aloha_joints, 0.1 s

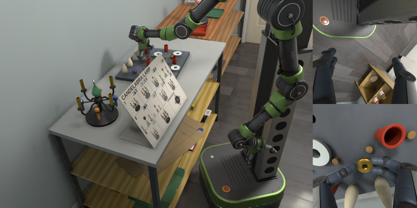R joints 38 34 49 -40 -90 -80, 488 -622 817, 0 0 -100, 71 70 0, 27, tips 0 -24 129, 12 20 131, -12 19 131. L joints 1 -25 71 -1 -109 -1, 20 221 612, -39 0 -92, -92 0 39, 126, tips 0 75 145, 12 -74 147, -12 -74 147. Torso joints 668. Base. Camera 655 1126 1810, -9 -78 -62, -98 18 -7
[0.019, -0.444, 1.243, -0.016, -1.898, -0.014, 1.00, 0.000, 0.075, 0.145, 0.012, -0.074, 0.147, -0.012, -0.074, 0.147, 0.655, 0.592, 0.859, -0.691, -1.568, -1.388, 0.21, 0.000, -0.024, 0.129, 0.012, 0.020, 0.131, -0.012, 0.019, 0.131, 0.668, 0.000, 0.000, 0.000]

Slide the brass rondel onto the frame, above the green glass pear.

[0.020, -0.444, 1.242, -0.017, -1.897, -0.015, 1.00, 0.000, 0.075, 0.145, 0.012, -0.074, 0.147, -0.012, -0.074, 0.147, 0.615, 0.576, 1.015, -0.697, -1.657, -1.501, 0.09, 0.000, -0.019, 0.127, 0.012, 0.016, 0.129, -0.012, 0.015, 0.129, 0.668, 0.000, 0.000, 0.000]
